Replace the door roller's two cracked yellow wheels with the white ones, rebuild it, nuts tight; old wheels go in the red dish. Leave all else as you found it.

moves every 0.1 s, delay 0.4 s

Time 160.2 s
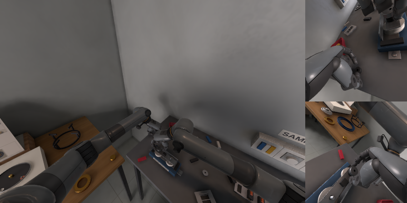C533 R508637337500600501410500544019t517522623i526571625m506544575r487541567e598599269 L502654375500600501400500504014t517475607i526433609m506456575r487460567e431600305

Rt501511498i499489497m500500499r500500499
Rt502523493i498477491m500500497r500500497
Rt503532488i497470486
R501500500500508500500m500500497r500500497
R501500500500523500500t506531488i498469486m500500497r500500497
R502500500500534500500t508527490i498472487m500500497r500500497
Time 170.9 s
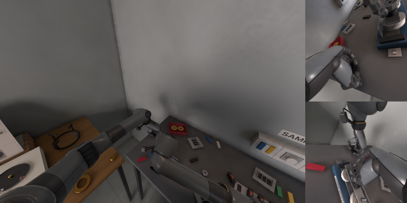C533 R509637336501600501503499600008t515529623i525564624m506545563r486543557e581616264 L502657375500600501400500504009t517472607i525438609m506456575r487460567e432601305

Lm500500497r500500497
Lt500497500m500500497r500500497
Rt514530488i498470486 Lm500500497
R500499500t506512497i499488496 Lt501497499m500500497r500499498
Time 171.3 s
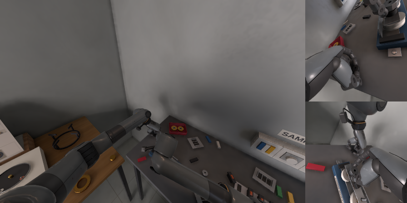C533 R509637336501600501503499600008t515529623i525564624m506545563r486543557e581616264 L502657375500600501400500504008t518471607i525438608m506456571r487460564e432601305

Rt500499500i500501500
R500498500t500499500
R500497500t501499500i500501500
R500493500t501499500i500501500 L500496500i500504498r500499499
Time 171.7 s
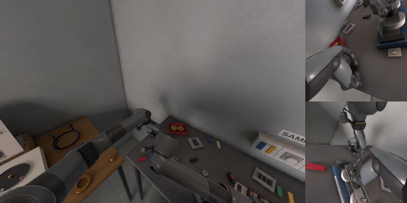C533 R509637336501600501503499600009t515529623i525564624m506545563r486543557e581616264 L502657375500600501400500504008t517471607i525439609m506456567r487460560e432601305

R502489499500500500500t501495500i500504500m500500501r500500501 L500491500
R511486495500496500500t502493500i501507500m500499505r500499504 L500478499
R523485491500492500500t502495500m500500506r500497507 L500465498
R536489486500489500500t501498500i500502500m500500506r500498507 L503456492
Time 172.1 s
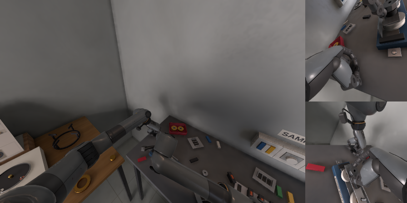C533 R509637336501600500504499600013t514526623i525567625m506545563r486543557e580616264 L502657375500600501400500504007t517471607i525439609m506456566r487459559e432600305

R545494482500488500500t501501500i500499500m500500506r500499505 L507452485
R547498481500487500500m500500505r500500503e545487461 L512460472499499500500
R547499482500487500500 L516471461499497500500
R546499483500487500500m500500502 L518484454499494500500
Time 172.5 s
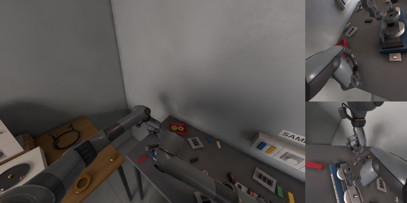C533 R516631333501600501496499600022t516520623i526573625m506544568r487541562e590614259 L503646375500600501400500504007t517471607i525439609m506456566r487458558e428598305

R546500484500486499500 L520493450500491499500
R547501485500486499500 L520498449500490499500
R547503485499487500500 L521500449499490500500
R544510482499487500500 L521503451499490500500
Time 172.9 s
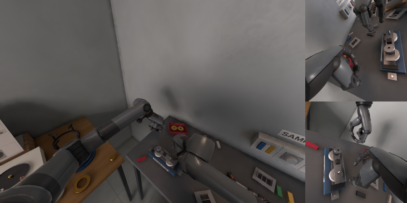C533 R533630327501600501479499598020t517521623i526572625m506544574r487541566e604610246 L507631364499600501400499502007t517471607i525439609m506456566r487458558e423598304

R541518480500487500500 L520506453499490500500
R532529484500487500500 L514510464499492499500
R522537491500488500500 L508514478500494499500
R512535497500492499500 L504512491
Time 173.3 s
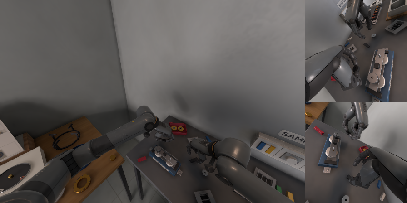C533 R554630320501600501459499591020t517521623i526572625m506544575r487541566e618597226 L516630342499600501401499488007t517471607i525439609m506456566r487458558e418604297

R505527499499496499500
R501515499
R500505499500500500500
hold
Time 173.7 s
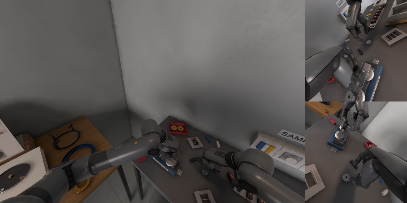C533 R568642313500600502442499582020t517521623i526572625m506544575r487541566e621587214 L522634327500600501403500475007t517471607i525439609m506456566r487458558e419611291

hold
hold
hold
R499499501
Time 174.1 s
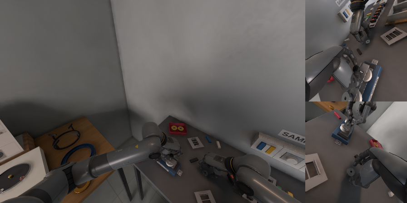C533 R569650312500600501439499580020t517521623i526572625m506544575r487541566e621589213 L523636326500600500403500475007t517471607i525439609m506456566r487458558e419611290

hold
hold
hold
L500501499
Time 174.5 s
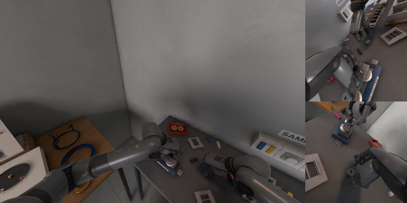C533 R569650312500600501439499580020t517521623i526572625m506544575r487541566e621589213 L522636326500600500403500475007t517471607i525439609m506456566r487458558e419611290

L499503499500499500500
L498505498
L498505499
L499505500
L500506500
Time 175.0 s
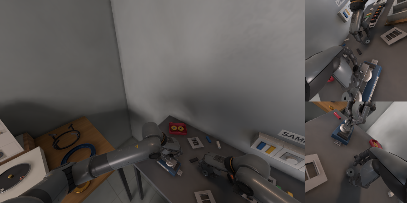C533 R569649312500600501439499580020t517521623i526572625m506544575r487541566e621589213 L522636326500600500403500475007t517471607i525439609m506456566r487458558e419611290

L501506500
L501505500
L500505500
L500506500
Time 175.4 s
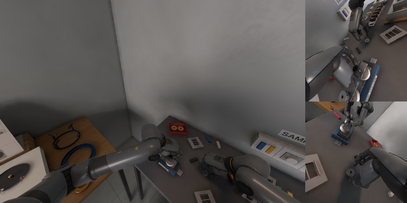C533 R569649312500600501440499580020t517521623i526572625m506544575r487541566e621589213 L522639325500600500403500474007t517471607i525439609m506456566r487458558e418612289

L500506500
L500506500
L500506500
L500505500
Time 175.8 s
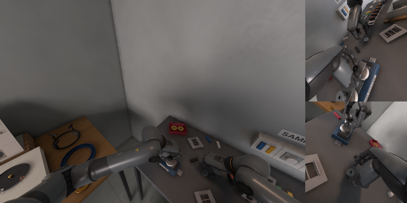C533 R569649313500600501440499580020t517521623i526572625m506544575r487541566e621589213 L522641325500600500403500474007t517471607i525439609m506456566r487458558e418613288

L500503500
hold
R500500501
hold
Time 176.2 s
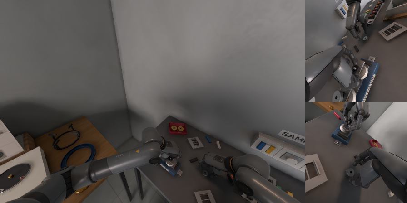C533 R569649313500600501440499580020t517521623i526572625m506544575r487541566e621589213 L522643326500600501403500474007t517471607i525439608m506456566r487458558e418613287

R500501500
R499506500
R499511501
R500511501
R500508501
hold
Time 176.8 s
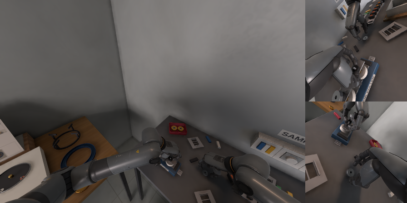C533 R569649313500600501440499580020t517521623i526572625m506544575r487541566e621589213 L522643326500600501403500474007t517471607i525439608m506456566r487458558e418613287

hold
Lt500498500
R501501500t500504500i500495500 Lt500499500i500502499
L500501500t500501500i500499500
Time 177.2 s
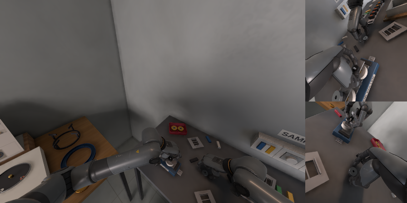C533 R569654313500600501439499580020t517521623i526572625m506544575r487541566e620592214 L522643326500600501403500474007t517471607i525439608m506456566r487458558e418613287

Rt500504500i500495500
Rt500504500i500495500 L500498500t500502500i500498500
Ri500495500 L500490500t500503500i500497500
Rt500499500i500499500 L499481501t500503500
Rt501504499i500496498m500500499r500500499 L492473503500495500500t500501500i500497500m500500503r500501503
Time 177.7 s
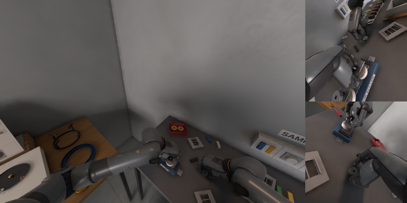C533 R569654313500600501439499580016t517524623i525568625m506544575r487541566e620592213 L522643326500600501403500474008t517471607i525439608m506456566r487458558e418613287

Rt501508498i499492497m500500497r500500497 L482469507500489501500m500500506r500501505
R499496500t501509498 L469472512500485501500t500499501m500500506r500501506
R499490500500499500500t501509498m500500497r500500497 L458478516499484500500t500500501m500500505r500501505
R498476500500496500500i499492498m500500497r500500497 L452483518499483500500m500500503
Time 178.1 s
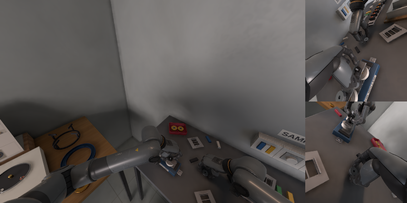C533 R569654313500600501439499580013t517525624i525565625m506544575r487541566e620592213 L522639326500600500403500474012t517474607i526436608m506456566r487458558e418612288

R495463501500492500500m500500497 L451486519500483500500m500500502r500500502
R486457504500489500500m500500497r500500497 L450487520500483500500
R475458507500488500500 L450488520500483501500m500500501r500500501
R462468510500488500500m500500497r500501497 L451489520500483501500
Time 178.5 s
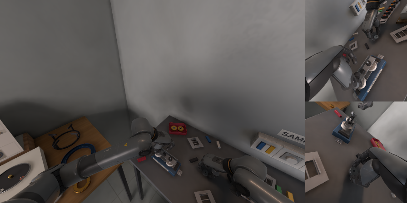C533 R568652313500600501439499579011t516526623i525564624m506544572r487541563e620591213 L509627330500600500411500455013t517474608i526434608m506456572r487459564e410609286

R453480512500487500500 L451489520500483501500
R448491514500487500500m500500497r500501498 L451489519500483500500
R447497514500488500500 L454489518500484500500
R447500513500488501500 L463491514500489501500
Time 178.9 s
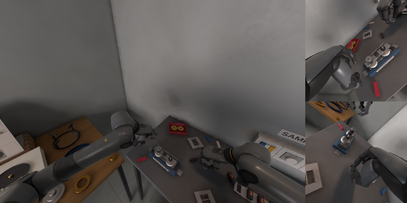C533 R563635315500600502428499569011t516527623i525564625m506544568r487541560e623583220 L488621339500600500425500434013t517475608i526434608m506456574r487459566e398605278

R451501513500488501500m500501499r500501499 L473494510500495501500
R461502510500491500500 L486497506
R473503507500496500500 L496499502
R487503503
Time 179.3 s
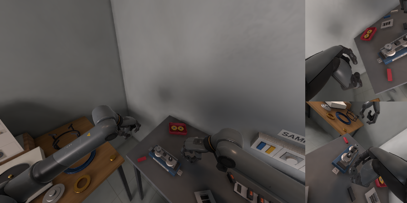C533 R541630320500600501416500554011t516527623i525564625m506544565r487542557e618592240 L467616347500600500444500417013t517475608i526434608m506456575r487460567e391601271

hold
hold
hold
hold
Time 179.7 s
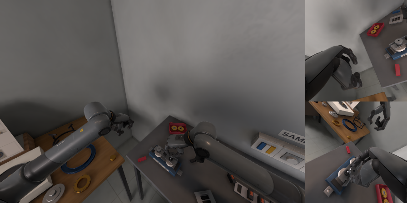C533 R523631325500600501410500543011t516527623i525564625m506545564r486543556e609598255 L460614349500600500448500415013t517475608i526434608m506456575r487460567e389600268

R500502500
R501504499 L500500500500499500500
R501506498
R501506498
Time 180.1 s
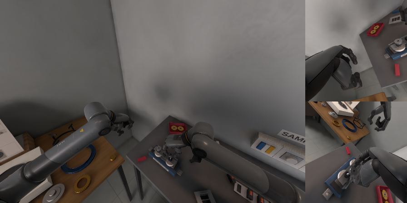C533 R523631325500600501410500543011t516527623i525564625m506545564r486543556e609598255 L460614350499600500448500415013t517475608i526434608m506456575r487460567e389600269

R500505499
R500505500
R500506500
R500506500
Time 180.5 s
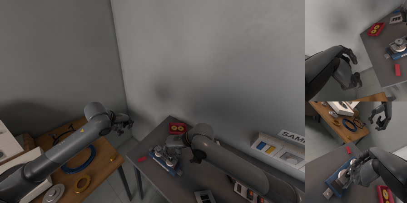C533 R523633325500600501410499543011t516527623i525564625m506545564r486543556e609599255 L460614350500600500449500414013t517475608i526434608m506456575r487460567e389600269

R500504500
hold
R500502501500499500500
hold
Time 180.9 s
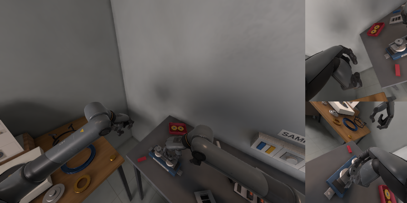C533 R523635324500600501410500543011t516527623i525564625m506545564r486543556e609599254 L460614350500600500449500414013t517475608i526434608m506456575r487460567e389600269

R501502500500500500500
R500500500
R500500501
hold
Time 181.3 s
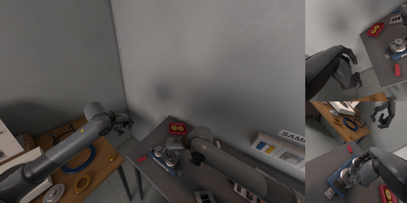C533 R523636324500600501410499543011t516526623i525564625m506545564r486543556e609600254 L460614350500600500448500414013t517475608i526434608m506456575r487460567e389600269

hold
hold
hold
R501501501500506500500
R501501500500512500500
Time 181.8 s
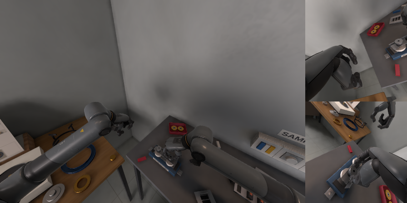C533 R523636324500600501410499543012t517526623i525564625m506545564r486543556e609600254 L460614350500600500449500414013t517475608i526434608m506456575r487460567e389600269

R501501500500515500500
R501501500500515500500
R501501500500514500500t503509499
R501501500500514500500
R501501500500515500500
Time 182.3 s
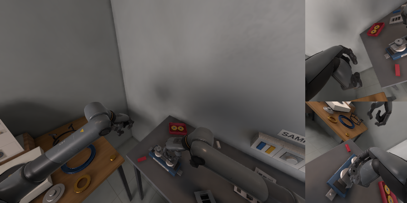C533 R523636324500600501415499553011t516526623i525564625m506545564r486543556e609601252 L460614350500600500448500414013t517475608i526434608m506456575r487460567e389600269

R501501500500514500500
R500502500500508500500
hold
hold
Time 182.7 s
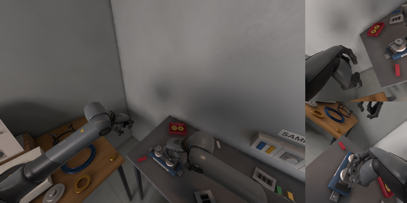C533 R523636324500600501429499570011t517527624i525564625m506545564r486543556e608604249 L460614350500600500448500414013t517475608i526434608m506456575r487460567e389600269

R500501500500500500500t501506498i499494498
R499500500t500502500i500498500
R496498496t500499500i500501500
R494497490500499500500t500499500i500501500
R500497481t501498500i500502500
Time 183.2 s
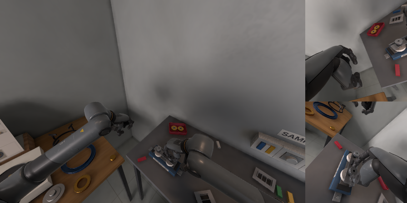C533 R523636324500600501436499577012t517526624i525564625m506545564r486543556e606607248 L460614350500600500449500414013t517475608i526434608m506456575r487460567e389600269

R508498479i500502500
R509500498t500497500i500503500
R507500518i500502500
R516500523
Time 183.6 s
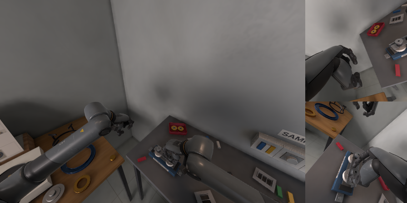C533 R522635319500600501436499577014t517525624i525566625m506545564r486543556e607607245 L460614349500600500449500414013t517475608i526434608m506456575r487460567e389600268

R522501517i500499499
R503501521i500496499
R477500524i499495499
R475499507i500499500m500499504r500499503
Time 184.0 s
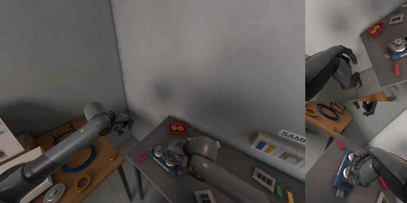C533 R525634322500600501435499576020t517522624i526572625m506545564r486543556e608606246 L460614350500600500448500414013t517475608i526434608m506456575r487460567e389600269

R486500485m500499507r500498506
R484500480m500499507r500498506
R478500482t506503500r500499504
R497499478t507508500
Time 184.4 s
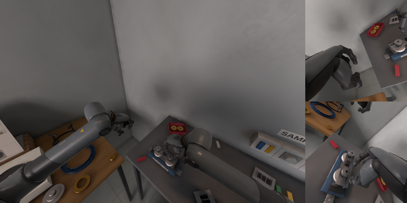C533 R523635330500600501436499577019t517522624i526569625m506545564r486543556e605606252 L460614350499600500449500414013t517475608i526434608m506456575r487460567e388600269

R521500475t504509499 L497501501
R523501493t501503500m500500501r500500502
R514500515t499500500i500501500m500500502 L503499499
R517500520m500500502r500500502
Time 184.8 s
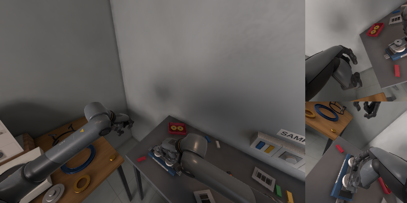C533 R517635323500600501435499576022t516518624i526570625m506544571r487541563e602608252 L460614350499600500448500414013t517475608i526434608m506456575r487460567e388600269

R522501517t499499500i500496500
R502501520t499499500i499494499r500500501
R478500524i499494499 L502499499
R476499507i500499500m500500501 L500499499
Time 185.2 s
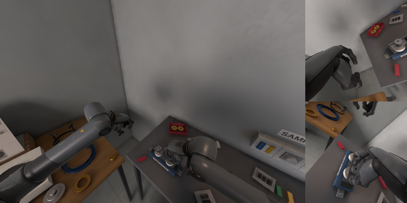C533 R525634322500600501435499576019t518523624i526575625m506544573r487541565e608606246 L460614350500600500448500414013t517475608i526434608m506456575r487460567e389600270

R486500486r500500501
R484500480
R478500482t506502500
R497500477t507507500
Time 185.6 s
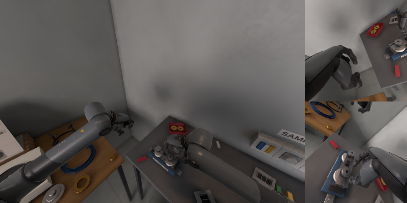C533 R523635330500600501436499577018t517522624i526569624m506544574r487541566e605605252 L460614350499600500449500414013t517475608i526434608m506456575r487460567e388600269

R521501475t505508500 L496501502
R523501493t501503500 L499501501
R513500515t499500500
R517500520
